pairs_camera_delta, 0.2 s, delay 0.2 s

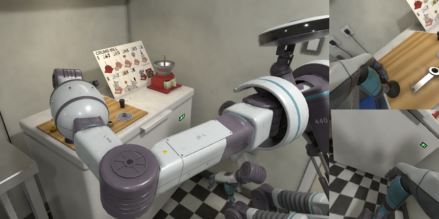R 285 430 1128, -1 88 47, -64 -37 68, 119, tips 21 -14 152, 30 130 154, 6 130 155. L -392 54 926, -2 88 48, 73 34 -60, 13, tips 22 -41 153, 34 -72 154, 8 -75 154. Base. Camera 1428, 1 -88 -47

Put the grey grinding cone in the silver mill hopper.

R: position x=+0 y=+0 z=+0 thumb thumb_x=+0 thumb_y=+0 thumb_z=+0 index index_x=+0 index_y=+0 index_z=+0 middle middle_x=+0 middle_y=+0 middle_z=+0 | L: position x=+0 y=-5 z=-3 rotation rx=+0.0 ry=-0.1 rz=-0.1 grip=-13 thumb thumb_x=+3 thumb_y=-28 thumb_z=-11 index index_x=-3 index_y=+14 index_z=-5 middle middle_x=+0 middle_y=+15 middle_z=-7
